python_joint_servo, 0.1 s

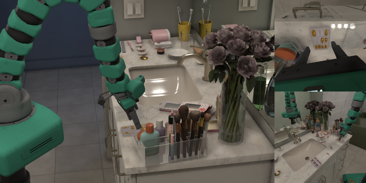R joints 37 11 4 35 28 -4 -39, 383 -280 45, 23 -20 -95, 53 84 -5, 72. Torso joints 384. Camera -801 -1218 934, 71 55 -45, 60 -80 -3
arm.servo_j([0.654, 0.187, 0.065, 0.616, 0.490, -0.074, -0.680])
arm.gripper.move(0.072)
torso.move(0.384)

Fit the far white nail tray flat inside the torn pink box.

arm.servo_j([0.648, 0.188, 0.101, 0.620, 0.539, -0.099, -0.647])
